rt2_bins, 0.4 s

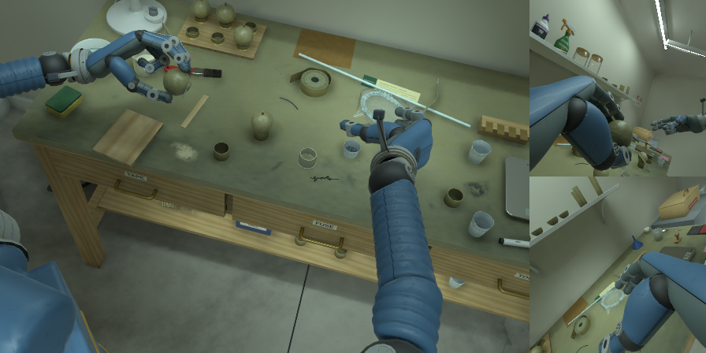R 891 255 310, 10 84 -53, 97 -19 -12, 121, tips 27 1 198, 42 148 200, 11 148 200, -18 64 106. L 539 625 281, 56 -77 -31, -74 -29 -61, 60, tips 27 -28 198, 42 -114 199, 11 -115 200, -19 -68 90. Camera 180 -322 1246, 34 48 -80, 86 -50 7

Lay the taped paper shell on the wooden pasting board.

0 161 103 129 117 102 117 53 128 128 128 128 128 128 128 128 128 128 128 128 111 144 126 133 154 142 180 128 128 128 128 128 128 128 128 128 128 128 128
